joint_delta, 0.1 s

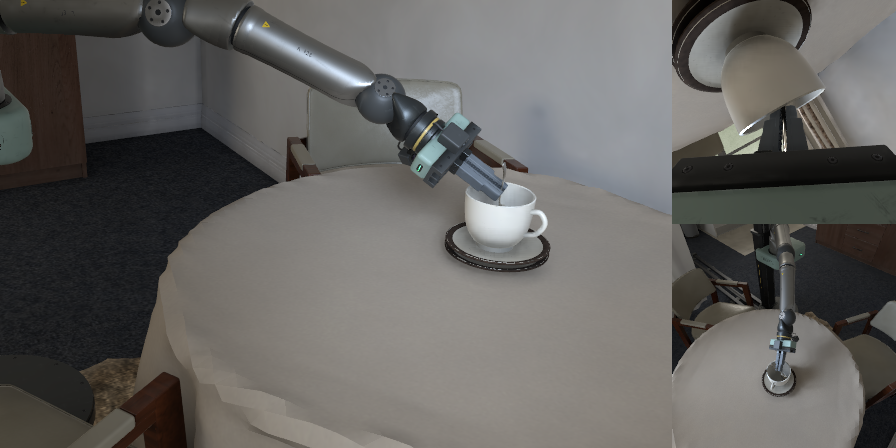R joints 41 83 -14 31 -34 12 -98, 661 -676 836, 45 -74 -49, 87 25 42, 5. Torso joints 483. Base. Camera -193 -1518 1295, 51 76 -41, 84 -55 3

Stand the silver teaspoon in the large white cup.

R500500499501500500501512 B500500500
